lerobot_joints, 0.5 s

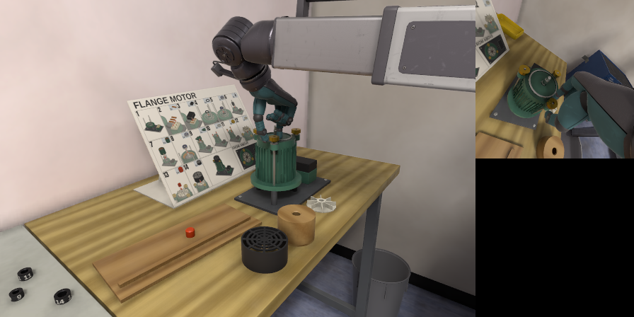R joints -2 94 140 -35 -103 102, 653 -88 1009, 1 2 -100, -28 -96 -3, 9, tips 16 29 121, 15 73 123, 7 32 70, -8 28 66, -17 31 56. Torso joints 667. Base. Camera 296 501 1194, 58 -74 -33, -80 -60 -4
{"j1.pos": -1.7, "j2.pos": 94.1, "j3.pos": 139.6, "j4.pos": -34.8, "j5.pos": -103.4, "j6.pos": 102.2, "grip.pos": 9, "thumb_x.pos": 15.7, "thumb_y.pos": 29.3, "thumb_z.pos": 121.4, "index_x.pos": 15.5, "index_y.pos": 73.3, "index_z.pos": 123.0, "middle_x.pos": 6.9, "middle_y.pos": 32.4, "middle_z.pos": 70.4, "ring_x.pos": -8.1, "ring_y.pos": 28.1, "ring_z.pos": 65.7, "little_x.pos": -17.1, "little_y.pos": 31.0, "little_z.pos": 56.2, "t1.pos": 667.2, "forward.pos": 0.0, "left.pos": 0.0, "turn_left.pos": 0.0}

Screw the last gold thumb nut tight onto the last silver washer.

{"j1.pos": -2.2, "j2.pos": 94.2, "j3.pos": 132.6, "j4.pos": -34.6, "j5.pos": -103.6, "j6.pos": 102.5, "grip.pos": 0, "thumb_x.pos": 16.1, "thumb_y.pos": 29.4, "thumb_z.pos": 121.5, "index_x.pos": 16.6, "index_y.pos": 58.8, "index_z.pos": 121.0, "middle_x.pos": 6.9, "middle_y.pos": 31.6, "middle_z.pos": 70.9, "ring_x.pos": -8.1, "ring_y.pos": 28.1, "ring_z.pos": 64.7, "little_x.pos": -15.9, "little_y.pos": 31.0, "little_z.pos": 56.1, "t1.pos": 667.2, "forward.pos": 0.0, "left.pos": 0.0, "turn_left.pos": 0.0}
